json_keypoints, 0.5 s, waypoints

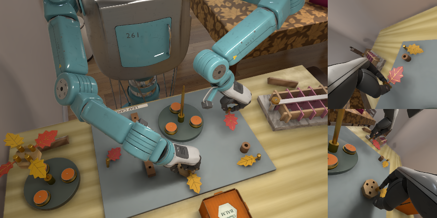R 603 -5 60, 1 2 -100, 19 98 3, 19, tips 15 23 124, 15 70 124, 6 43 74. L 473 195 108, -22 2 -97, -34 -94 6, 1, tips 15 -34 124, 16 -55 126, 6 -44 65. Base. Camera 874 -144 715, -60 17 -78, 29 96 -1
{"right": {"points": [601.4, -8.3, 180.0, 599.0, -24.5, 59.5, 606.6, 13.6, 60.5], "thumb": [14.8, 22.8, 124.0], "index": [14.8, 69.9, 124.5], "middle": [5.8, 43.2, 73.7]}, "left": {"points": [499.1, 192.3, 225.1, 469.0, 185.0, 108.6, 476.1, 204.5, 107.5], "thumb": [15.2, -33.6, 123.9], "index": [16.1, -55.2, 125.5], "middle": [6.3, -43.5, 64.9]}, "base": [0.0, 0.0, 0.000]}

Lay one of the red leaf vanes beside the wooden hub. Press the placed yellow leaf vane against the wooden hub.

{"right": {"points": [579.4, -7.8, 209.9, 580.0, -28.9, 90.1, 587.9, 9.9, 89.9], "thumb": [15.0, 22.8, 124.0], "index": [15.0, 71.9, 125.9], "middle": [5.7, 43.4, 74.0]}, "left": {"points": [510.1, 135.6, 259.7, 492.8, 140.3, 140.6, 511.3, 149.5, 140.1], "thumb": [16.2, -43.4, 121.3], "index": [17.9, -44.2, 121.6], "middle": [6.3, -44.6, 63.3]}, "base": [0.0, -0.3, 0.000]}
